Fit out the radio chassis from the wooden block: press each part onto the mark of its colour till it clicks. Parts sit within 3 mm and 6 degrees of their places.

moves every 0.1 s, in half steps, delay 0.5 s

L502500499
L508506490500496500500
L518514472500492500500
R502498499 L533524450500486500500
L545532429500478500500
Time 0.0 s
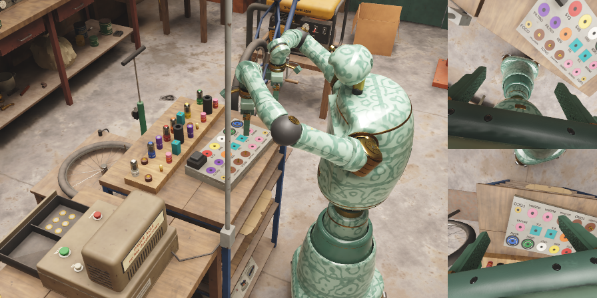C539 R556783678500600500493500400110e586747741 L526767609500600500508500600110e551723542

L555536416500474500500
L558536410500472500500
L560532409499472498500
L561528407499472498500
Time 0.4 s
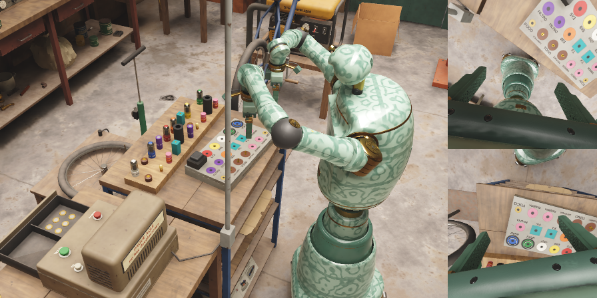C539 R556783678500600500493500400110e586747742 L529770603500600500502500600110e552725535

L561522407499470498500
L562516404499470498500
L562510404499470498500
L562506404499470498500
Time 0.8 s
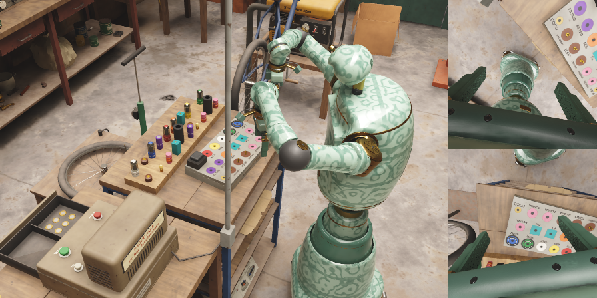C539 R556783678500600500493500400110e586747742 L540778585499600500483500598110e558731515

L564502403499470498500
L564496403499470498500
L561490402499470498500
L562486404499470498500
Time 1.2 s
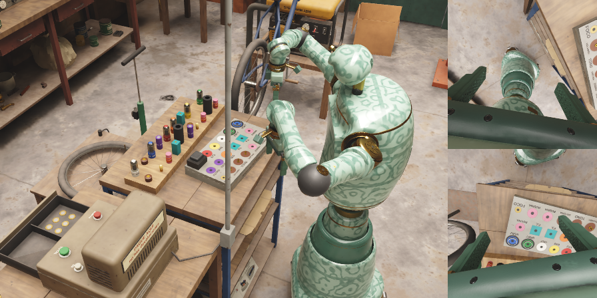C539 R556783678500600500493500400110e586747742 L553782565499600500462499593110e572738496

L550486425499476498500
L530490454499486498500
L517492475497492499500
L512492482497494499500
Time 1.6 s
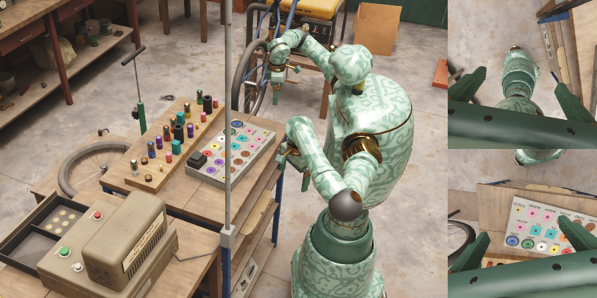C539 R556783678500600500493500400110e586747742 L566781545499600501443499582110e594748482

L513492481499494498500
L513494479499494498500
L513494479500494500500
L512494482500494500500
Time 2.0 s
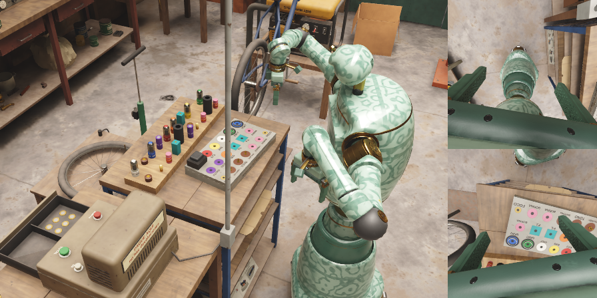C539 R556783678500600500493500400110e586747742 L573779534499600501433499574110e607757478

L512496484500494500500
L515494480500494500500
L528484459500488500500
L543474435499480498500
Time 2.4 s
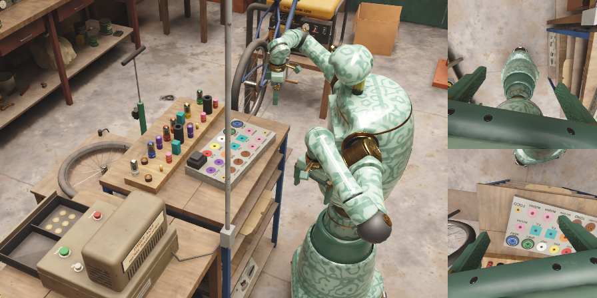C539 R556783678500600500493500400110e586747742 L575778530500600501430499571110e610759478

L554464419497474499500e645452520
L554460419497474499500e645440536
L543466435498480501500e615446543
L531474451498486501500e581458538
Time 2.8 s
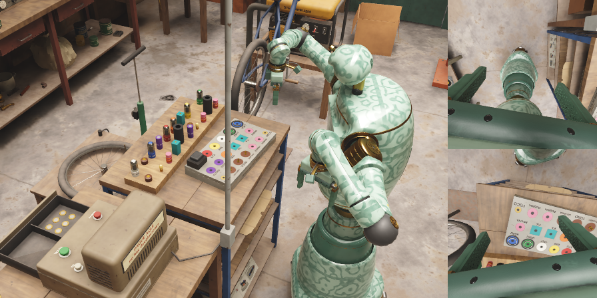C539 R556783678500600500493500400110e586747742 L579777525500600502426499567110e618760477

L519484469498490501500e547472527
hold
hold
L500500500
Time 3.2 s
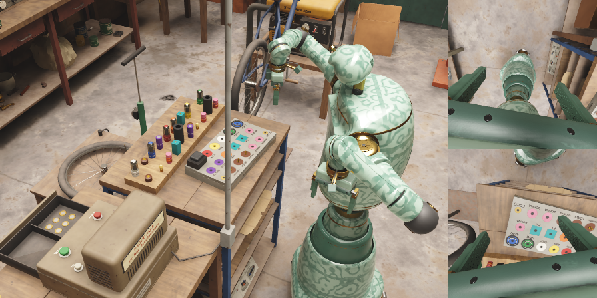C539 R556783678500600500493500400110e586747742 L589769509500600501416500554110e646750483

hold
R500500500498504501500
R497500499496512502500
R494502501494522501500
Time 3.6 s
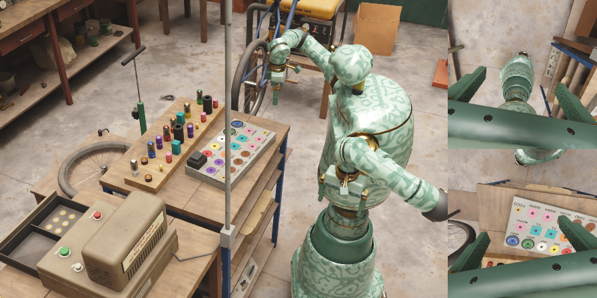C539 R556783678500600500493500400110e586747742 L591767505500600500414500550110e652746487

R490502502492530501500
R490502502490534502500
R490502502489536500500
R487504501489538500500
R487504501490538502500
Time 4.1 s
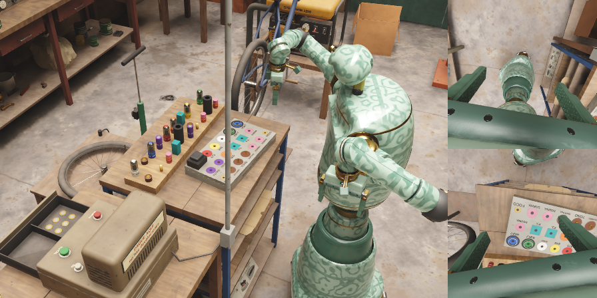C539 R556783678499600499489499401110e586748742 L591767505500600500414500550110e653746487

R487502501488538503500
R488502503488538503500
R488504503490538502500
R487504501490536502500
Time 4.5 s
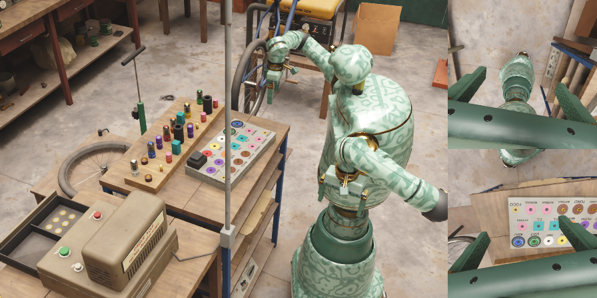C539 R553784678497600491463491408110e589752744 L591767505500600500414500550110e653746487

R487502501487536501500
R488502503487538501500
R486502504490538502500
R486502502490536502500
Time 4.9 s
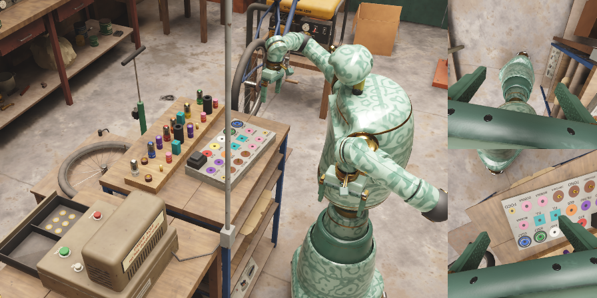C539 R551784678493599485442484420110e591754745 L591767505500600500414500550110e653746487

R486502502490536502500
R486504504490538502500
R486502504488538503500
R486502504487538501500
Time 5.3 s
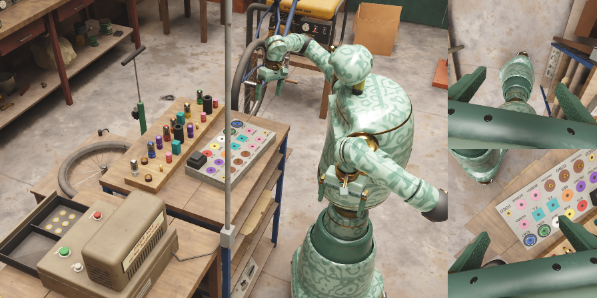C539 R548785679487597480423478441110e593757747 L591767505500600500414500550110e653746487

R486502504489538500500
R486502504490536502500
R486502504490536502500
R487502506488538503500
